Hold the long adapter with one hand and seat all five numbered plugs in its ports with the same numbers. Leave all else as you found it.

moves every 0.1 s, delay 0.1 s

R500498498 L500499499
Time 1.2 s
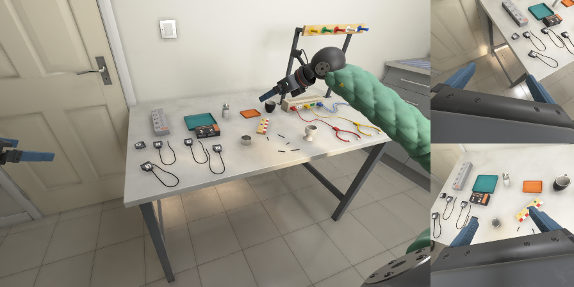C535 R550569429450567555575502566110e663592327 L382574349516567572594511469110e319613225

hold
L501499499500501499500
L504499500500502498500
L507499501500503498500e500500504
L510500501500504497500e500498504
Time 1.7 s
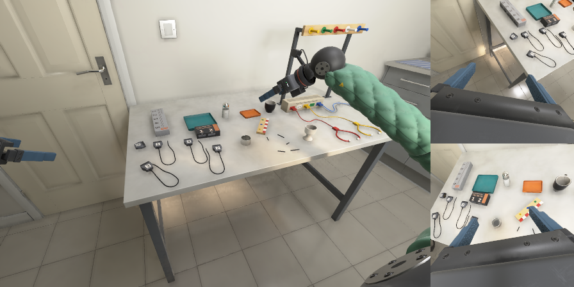C535 R550569429450567555575503566110e663591327 L384574349519567572594509467110e319613225

L513500501499505495500e501500505
L516500502499506494500e501500507
L518500503499507493500e500498507
L521500503499508492500e501500508
L523498503499509491500e501500509
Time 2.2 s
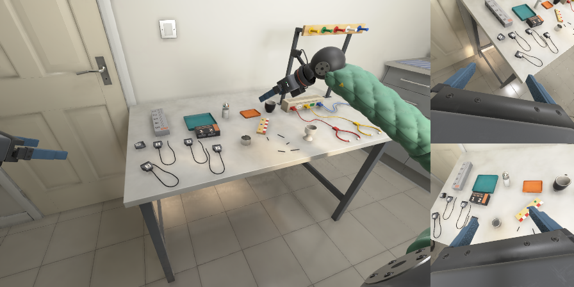C535 R550569429450567555575503566110e663591327 L392575351533566568590499457110e319611227

L525497503499510489500e501499510
L527495502499510488500e501498510
L528494502498510487500e501498511
L529492502498510485500e501497511
L529491502498510484500e501498511
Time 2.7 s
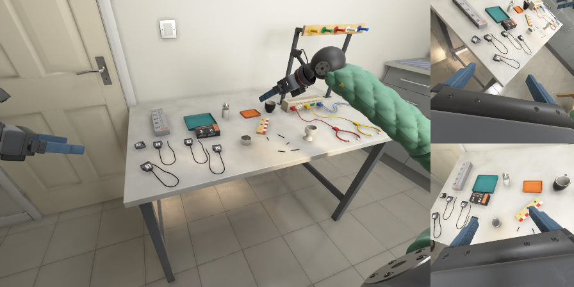C535 R550569428450567555575503566110e663591327 L407573353558558557578479442110e319610232

L528487502498509483500e502497514
L528485503497509482500e502496515
L526483504496508481500e502495515
L524481505496507479500e502495514
L521480507495506479500e502495515
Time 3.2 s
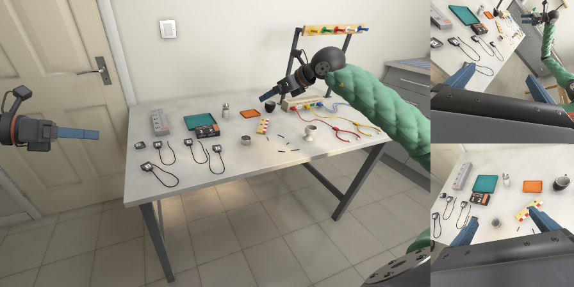C535 R550570428450567555575503566110e663591327 L422566356582537543557452433110e319607238

L519478510494505478500e502494517
L514477513493503478500e502494516
L511477517492501477500e502494516
L507478521491499477500e502493516
L503480525490497477500e503493516
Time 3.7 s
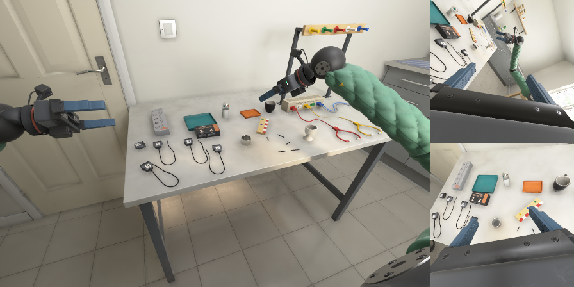C535 R550569428450567555575503566110e663591327 L431554364594504535527426439110e319602245

L499483529488496478500e503493516
L496486533487494479500e503491517
L493491537486493480500e502491516
L489496540484491481500e503490517
L486503543482490482500e503490516
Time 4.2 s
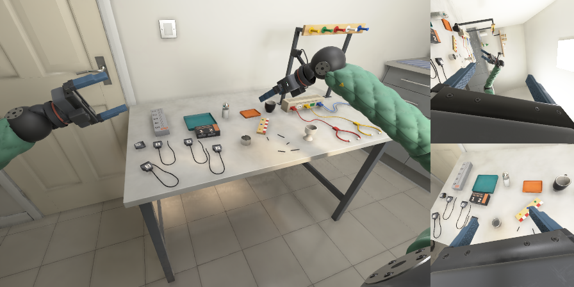C535 R550569428450567555575503566110e663591327 L429548383586478546498408461110e319596253

L484509544482489484500e503489516
L481516545480487485500e503488516
L480522544479487487500e502488514
L479528542478487488500e503487515
L479533540477486490500
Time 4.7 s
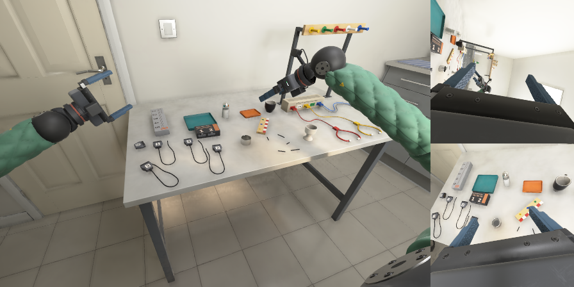C535 R550569428450567555575503566110e663591327 L420557407566478572475403493110e320589259

L481535535476486492500
L483537531475487493500e504484517
L486536524476488494500e505484518
L490538520474488495500e506481520
L492535514474489496500e506480519
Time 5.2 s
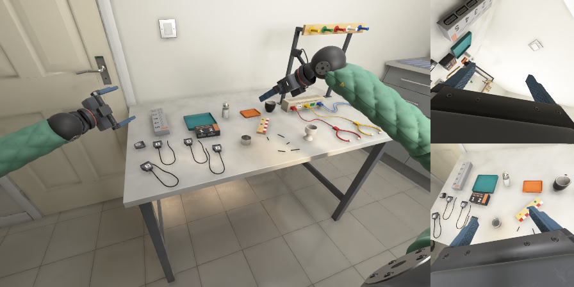C535 R550569428450567555575503566110e663591326 L411577425545507589459413528110e321581266

L494532508474491497500e506480518
L496529503475492498500e507479519
L498526500476493498500e508478520
L497522497477494498500e507479517
L497518495478495499500e508481517
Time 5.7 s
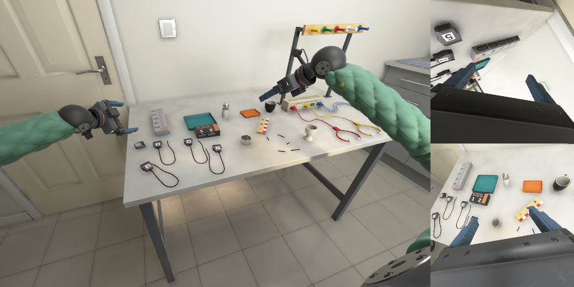C535 R550569428450567555575503566110e663591326 L408594428533545583448436556110e323571274

L498514493479497499500e508483516
L499512492480498499500e508484515
L499509491482498498500e508486514
L500505490483498498500e509486515
L501504488484499499500e508488513
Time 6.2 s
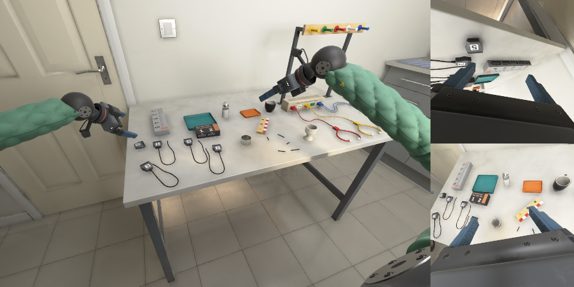C535 R550569428450567555575503566110e663591326 L408602425531571563443461572110e326561280

L501501488485500498500e508488513
L502501489487501498500e507491512
L503498489488501498500e509490512
R500499498 L503498489489501498500e508491511
L503496489490501498500e507495510
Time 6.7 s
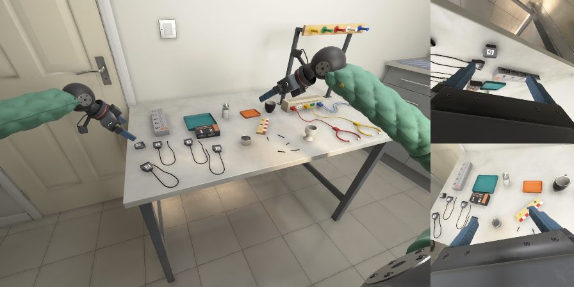C535 R550569428450567555575503566110e663591326 L409603419535583543442483580110e328553284

L502495490491501498500e507496510
L502495491492501498500e506495508
L502497492494501499500e506497508
L502496494495501499500e506498508
L501496495496500499500e506498508
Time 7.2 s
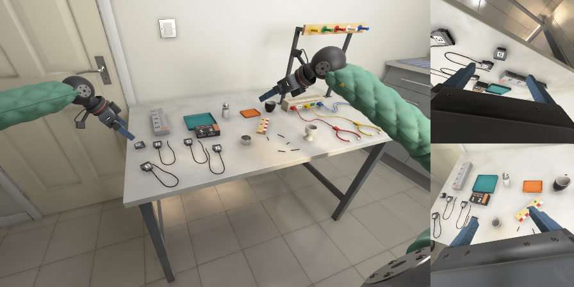C535 R550569428450567555575503566110e663591326 L410601415538588530443496582110e330549286

L500497496497500499500
hold
L500498498
hold
hold
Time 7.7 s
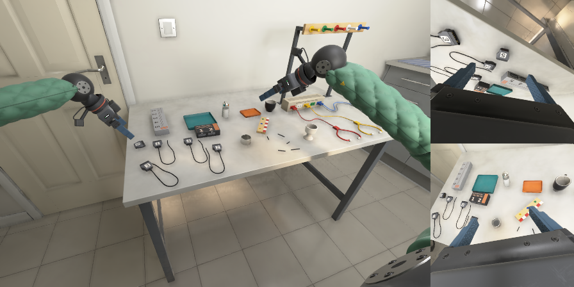C535 R550569428450567555575503566110e663591326 L411600414539588526443500582110e330547287

hold
hold
hold
L499497498
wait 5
R500497498
R500495499500500501500
R500493499499500502500
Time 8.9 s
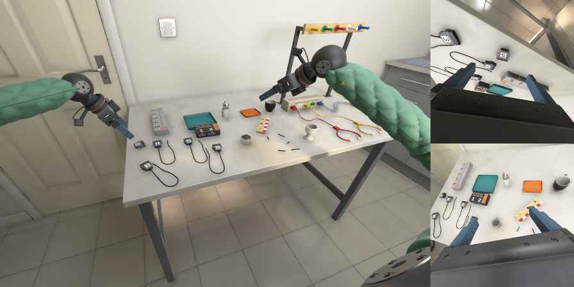C535 R550569428450567555575503566110e663591326 L411600414539588526443500582110e330547286

R499492499498500503500
R499490500498500503500
R499489500498499504500e494505506
R499487499498499505500e493506507
R499485499498500505500e493504508
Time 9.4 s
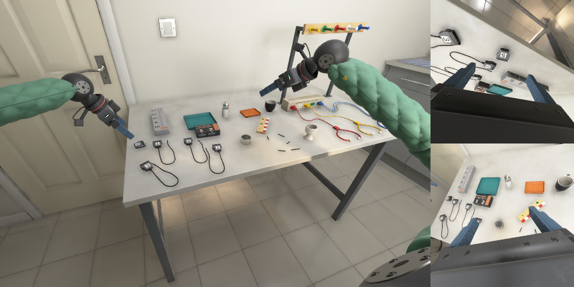C536 R549565428446566552575509566110e662591328 L411600414539588526443500582110e330547286

R499484499497499506500
R498481500497499507500
R498480500497499507500
R498477499497498507500e491503512
R498476498496498508500e489505513
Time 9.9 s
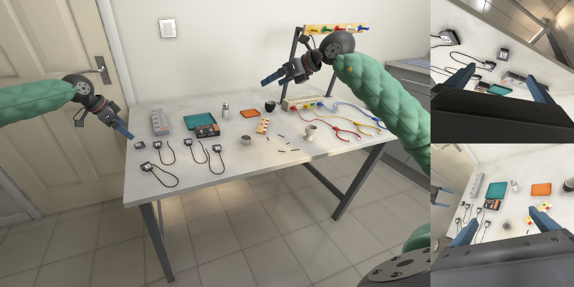C536 R548557429438562548572521566110e659593331 L411601414539588526443500582110e330547286

R497476498496497508500e490503513
R497474498496497509500e489502514
R496474498495497509500e487505515
R495473498495496509500e485504517
R493476499495496509500e485504517
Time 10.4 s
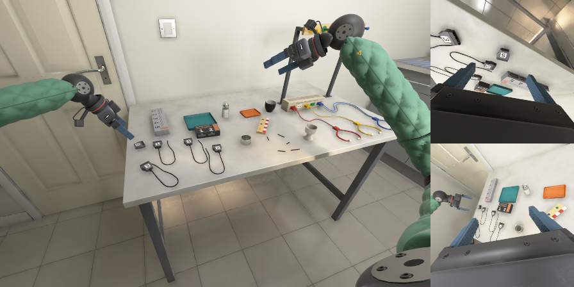C536 R547544429426555540564538567110e654594337 L411601414539588526443500582110e330547286

R490480500495496508500e484505518
R487484502494496507500
R482489505494497506500
R476496508494498505500
R470504510493498503500e476504523
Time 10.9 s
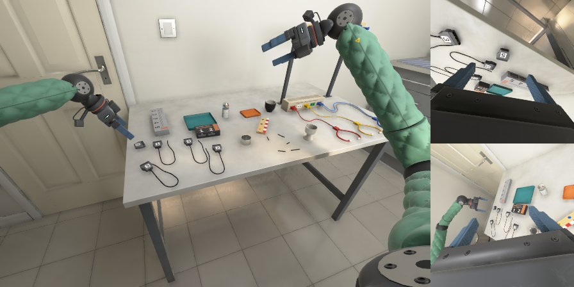C536 R541535431417547529553553566110e647595345 L411601414539588526443500582110e330547286

R465511512492498501500e474503524
R459515513493498500500e472502525
R456517513493499499500e471501525
R453518511493499498500e470499525 L500498498
R451518510493499497500e468497526
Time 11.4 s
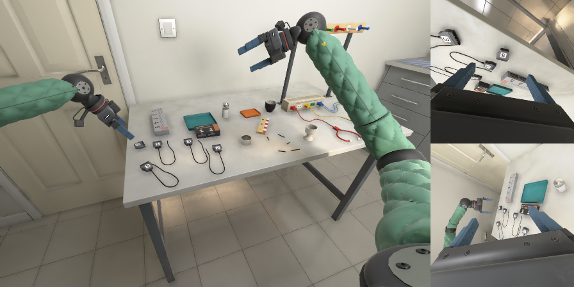C536 R521542438415549519550563560110e635595357 L411601413539588526443500582110e330547286

R451516507494499497500e468495525
R449516506495499496500e467493525
R448516504495500495500e466491525
R451515503496500494500e466489524
R451514501496500494500e467485523
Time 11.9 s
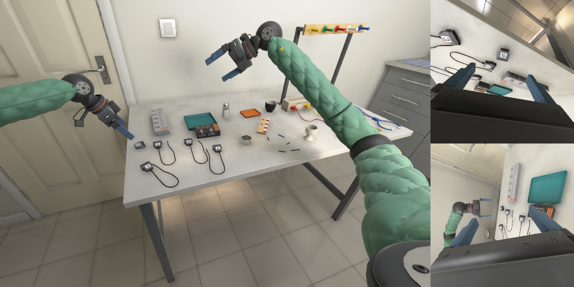C536 R494552442419557510553566553110e620590370 L411601413539588526443500582110e331547286

R451513500497500493500e466484522
R454513499498500493500e467483520
R454513499498500493500e465481520
R457512499499501492500e465479519
R460512498500502491500e467478517
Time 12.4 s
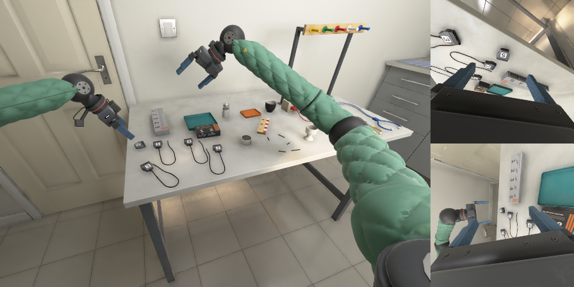C536 R468561443427568506561562549110e604580380 L411601413539588526443500582110e331547286

R462511498500502491500e468477515
R466510499501502492500e470476513
R469510499502502492500e470475512
R473509500502502491500e469475511
R475508501502503491500e469473510
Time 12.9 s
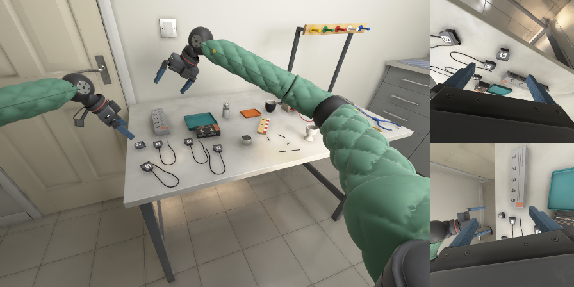C536 R449568443439578509572551547110e591566387 L412601413539588526443500582110e331546286

R478506502503503492500e472474508
R482506503504503492500e473475506 Le504505506
R484504504504504492500e474475505
R488503505504504492500e475476504 Le503506505
R490502505505503492500e476478503
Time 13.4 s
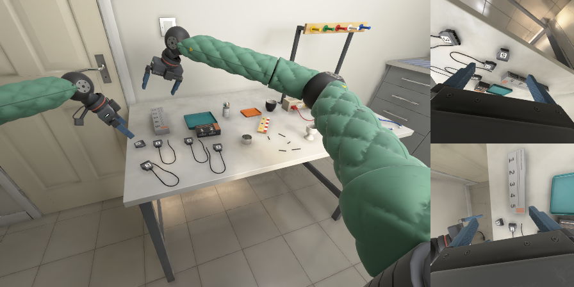C536 R438573445453587516582536545110e579550390 L412600413539588526443500582110e331546286

R492502507505504493500e477480502
R493500507504504493500e477478501
R495501507504504493500e478479500
R496502506505503494500e479482500
R497503505505503494500e479485500
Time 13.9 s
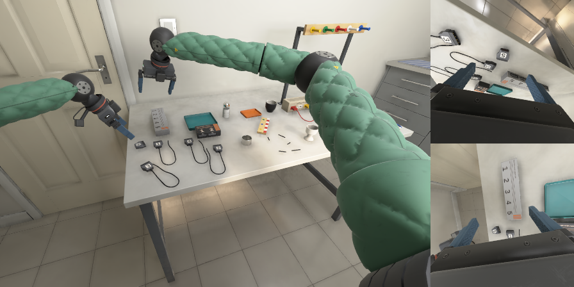C536 R433575450466590526589521542110e570536390 L412601413539588526443500582110e331547286

R498504505504503493500e477486500
R497506504503503494500e477488500
R498507503503503495500e479491500
R499506502503502495500e480493500
R499506501502502495500e480495500
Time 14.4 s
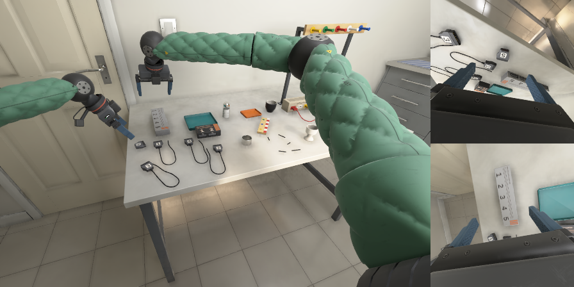C536 R432579453478591534592508538110e563526389 L412601413539588526443500582110e332547286

R500504501502502496500e483497500
R500504501502501497500e483499501
R500503500501501498500e486501501
R501501500501501499500
hold
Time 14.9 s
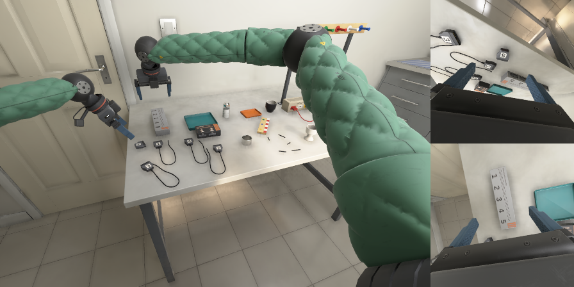C536 R431582454485592537594501535110e558521388 L412601413539588527443500582110e332547286

hold
hold
R500499499
hold
R500498498
R501497498
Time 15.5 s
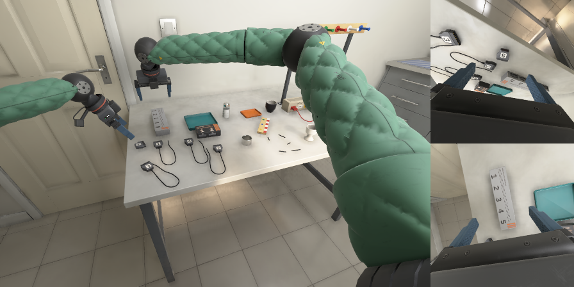C536 R431583454486591538594500535110e558521388 L412601413539588526443500582110e331547286

hold
hold
hold
R500510499 L500509499500500500460
R500524499500500499475 L500519499500500500460
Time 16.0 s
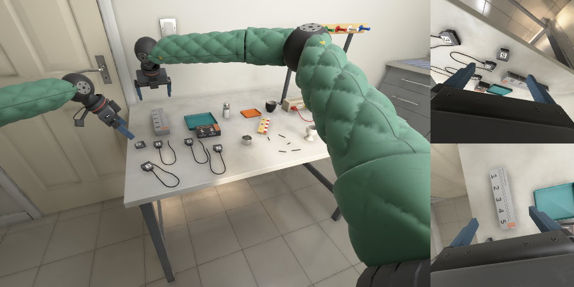C536 R431582454485591538594500535110e558521388 L412601413539588527443500582110e331547286

R501537499 L500525499500500500460
R501541499 L501522500500501500461
R501537499e492521504 L501515499e505511506
R501529499 L501508499
R501517498 L501502498
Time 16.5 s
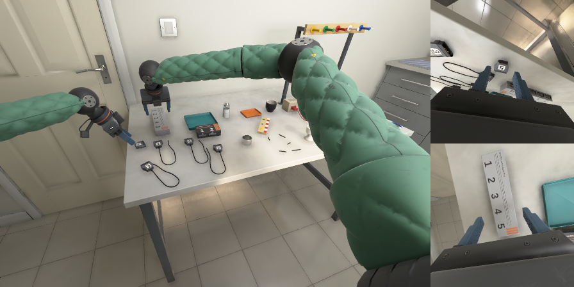C536 R431602453486592538594500535085e557529390 L412612413539588526444501583048e332552286

R501511498
R501505499 L500499499
hold
hold
hold
hold
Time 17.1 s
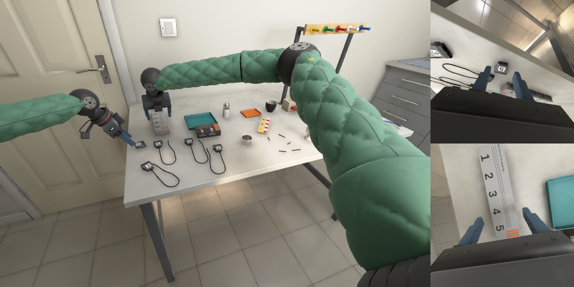C536 R431607454486591538594500535085e557532391 L412613413539588526444500583048e332553286

hold
R501497499 L501498499
L502498500
hold
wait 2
R501506500500500500496 L502506500501500501493
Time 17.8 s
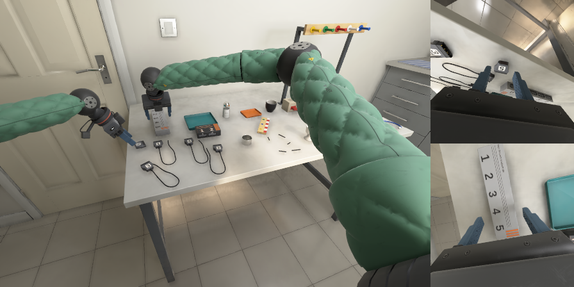C536 R431607454486591538594500535085e557532391 L412613413539588526444500583048e332553287

R500514500500500501492 L504513501501499501491
R500518500 L504516501
R500516500 L503513501500500500500
R501512499 L503510500
R501507498 L502506500
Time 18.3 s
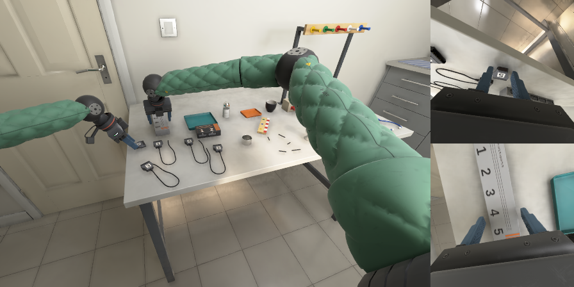C536 R431614454486591538594500535077e557536391 L413619414538588527444499583039e333556288

R501502499
L501499499
R500498499
R500498499500501500460 L500498499500500500461
R500498499500501500460 L500498499
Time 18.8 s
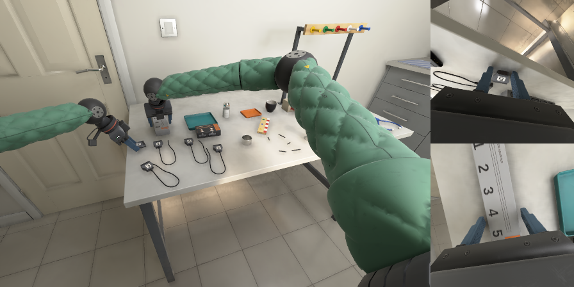C536 R431616454486591538594500535077e557537392 L414621414538588527444499583039e333557288

R500498499500500500460
R501498499500500500460
R501498499500500500490
R501498499500500500490
R500498499500500500490
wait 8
R501498499500499500500
R503498498500496500500
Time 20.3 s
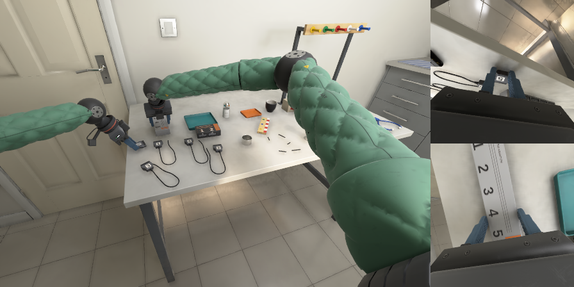C536 R431616454486591538594500534064e556537392 L414621414539588527444500583027e333557288

R505498496500492500500 L501497500
R506498495500488500500e504506501 L501489500e503497507
R507498494500486500500e508505500 L501478500e503492506
R508498493500485500500 L503467502500498500500e506490508
R508498495500486500500 L506466507499496500500e509489511
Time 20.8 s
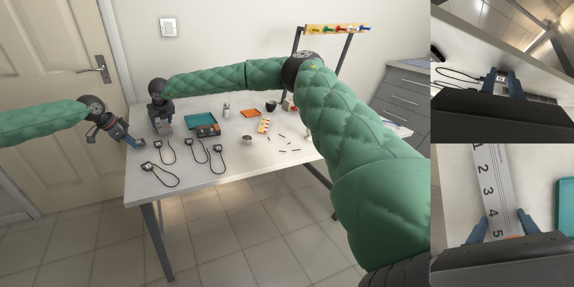C536 R433616452480592535587500550064e562537391 L414617414539588527444500583027e333554288

R506498495500488500500 L512485517499492500500e518494523
R505499496501491500500 L517509524498489500500
R504499497501493500500 L519519524499492500500
R503498497500496500500 L520519520500496501500
R501498498500498500500 L518515515
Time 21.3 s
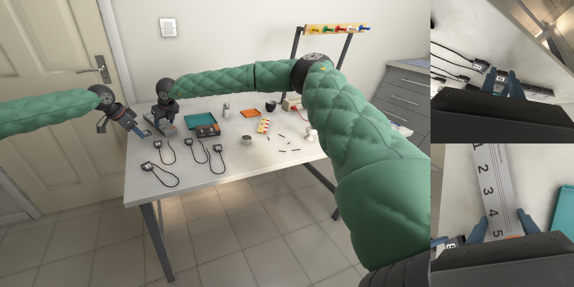C536 R436616450473591530575500566064e568539391 L420614424535589529433502575027e340551297

L515510512
L510505508e515509515
L507501505e512506512
L503498502e508507508
Le506508506
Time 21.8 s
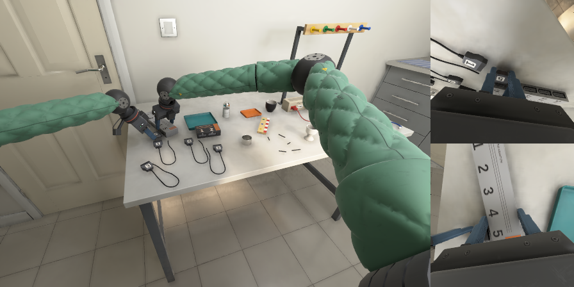C536 R437616450473592529574500568064e569539391 L428620430534589530433501574027e347553304

hold
hold
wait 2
R499498498 L498499498
hold
hold
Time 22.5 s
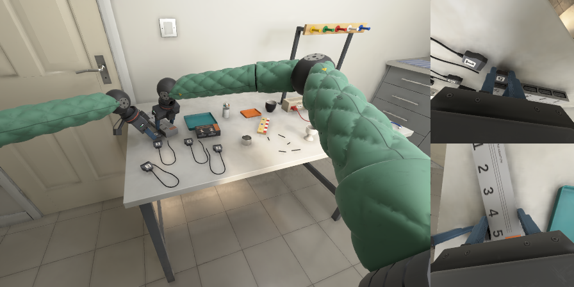C536 R436617450473592530574500568064e569539391 L427620430534589530432501574027e347554304

hold
hold
hold
R499498499
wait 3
L502497501499500499500
L505497502499499498500
L506498502
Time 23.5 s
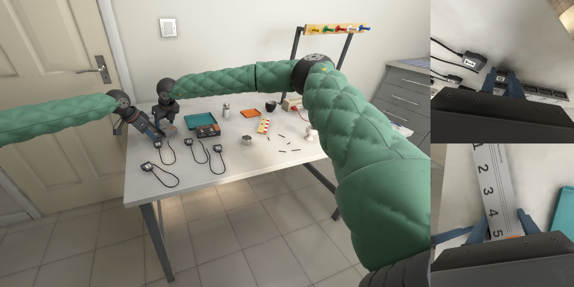C536 R436617450473592529574500568064e568539391 L428620431534589529432502574027e347554305

L504498502
L503498503
L504498503
hold
hold
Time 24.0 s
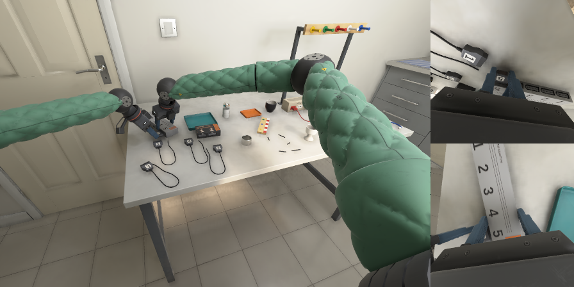C536 R437617450473592530573499568064e568539391 L430620432535589528432503573026e349554306

hold
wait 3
L503498501502501501500
hold
L504498501503500501500
L503498501502500500500
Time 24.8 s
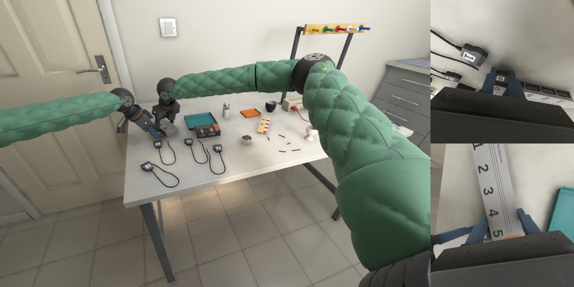C536 R437616450473592530573499568064e568539391 L430620433534590529432502573026e349554307

L503498501500500498500
L503498501499500497500e507508507
L503498500499500497500
L503498500
L503498500501501500500
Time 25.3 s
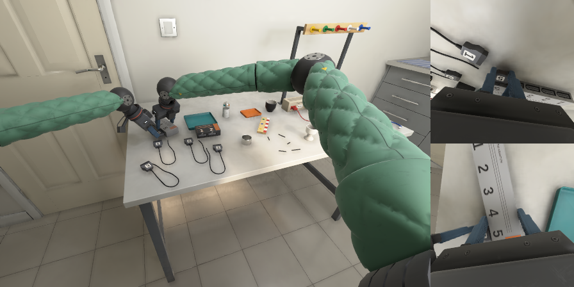C536 R437616450473592530573499568064e568539391 L430619433535589528432505573026e350554307

L503498500502501501500
hold
L503498500
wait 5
L503498501501500499500
R496499495 L504498501
L505498502
R495499494499501502500 L507498504502500498500
